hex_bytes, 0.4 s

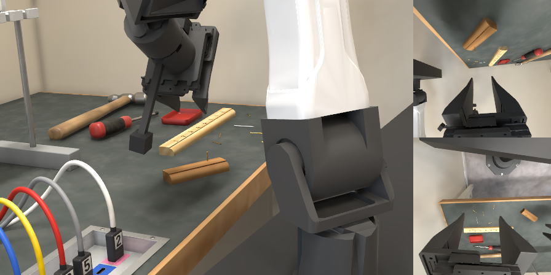R 183 119 1016, -5 100 2, -53 -1 -85, 75. L -32 202 839, 26 52 81, -95 -3 32, 40. Camera 310, -1 28 96, 100 4 0

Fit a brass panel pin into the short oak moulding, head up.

8008018008008008000007CA7BC6AE85B8627C1789
